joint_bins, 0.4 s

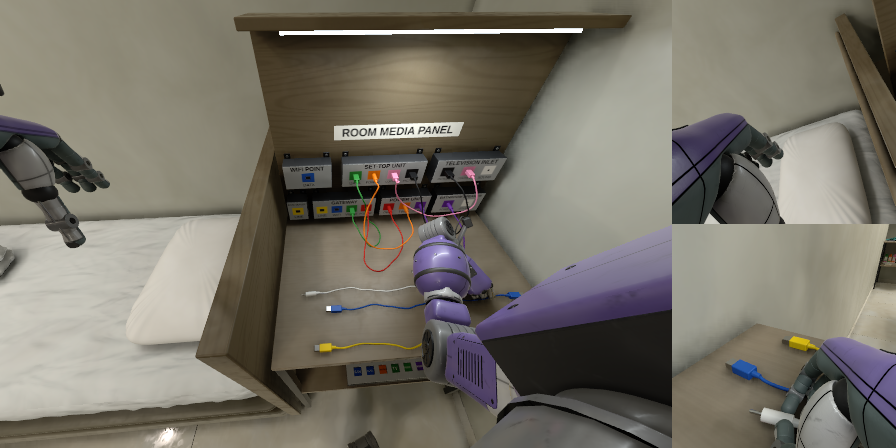R joints 32 9 38 77 -50 -111 150, 229 -542 798, -14 -54 -83, -98 17 5, 0, tips 17 36 106, 18 57 108, 7 44 70, -10 41 62. L joints 98 45 -50 122 63 -107 61, 468 153 1187, 0 0 -100, -100 0 0, 96, tips 15 12 123, 21 -106 124, 4 -106 125, -13 -107 122. Torso joints 484. Base. Head -27 46. Camera 131 -36 1376, 62 -31 -72, -45 -89 0

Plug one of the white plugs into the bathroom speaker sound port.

128 129 128 131 128 126 125 0 128 128 128 128 128 128 128 128 125 128 129 125 128 128 128 128 128 128 128 255 128 128 128 128 128 128 128 128 128 128 128 128 128 128 128 128 128 128
